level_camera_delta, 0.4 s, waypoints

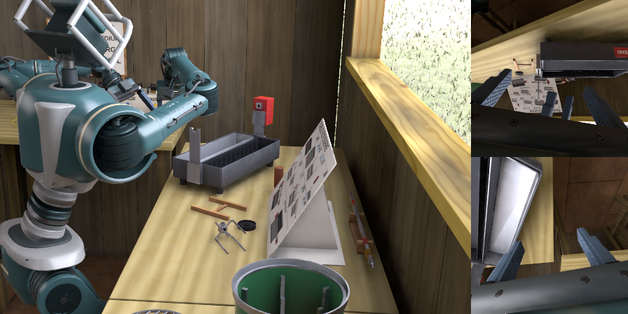R -184 491 1919, -4 94 33, -99 0 -12, 82. L -303 495 1947, 65 68 -32, 59 -20 78, 110. Base. Camera 705, 1 31 95, 100 -2 0

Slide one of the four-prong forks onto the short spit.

R495491468500513508457 L500501500 B500500500
